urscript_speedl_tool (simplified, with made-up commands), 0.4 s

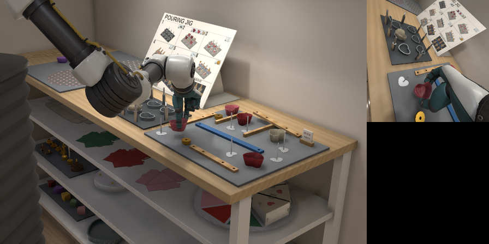R 3 588 1441, 0 100 0, 18 0 98, 42, tips 16 17 124, 24 72 125, 6 74 125, -10 42 57, -22 41 52. Base. Camera 1447, 1 38 92, 100 -1 0

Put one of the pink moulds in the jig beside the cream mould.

speedl(in_tool([0.064, 0.050, -0.088, -0.01, -0.01, 0.68]), a=5)
rq_move(183)
set_thumb([0.000, 0.000, 0.000])
set_index([0.000, 0.000, 0.000])
set_middle([0.000, 0.000, 0.000])
set_ring([0.000, 0.000, 0.000])
set_little([0.000, 0.000, 0.000])
set_base([0.000, 0.000, 0.000])
